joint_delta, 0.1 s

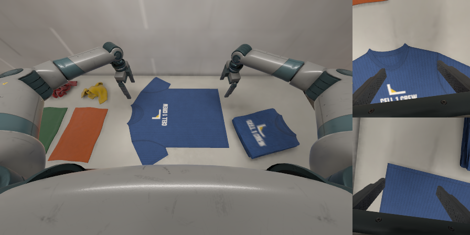R joints 69 43 -85 84 69 -76 -51, 687 -322 993, 12 -5 -99, -99 -8 -11, 128. L joints 69 41 -83 81 75 -81 -50, 671 300 994, 0 0 -100, 100 -1 0, 128. Torso joints 922. Base. Head 0 62. Camera 122 0 1627, 47 0 -88, 0 -100 0

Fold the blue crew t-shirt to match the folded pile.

R497499512476553473498500 B500500500
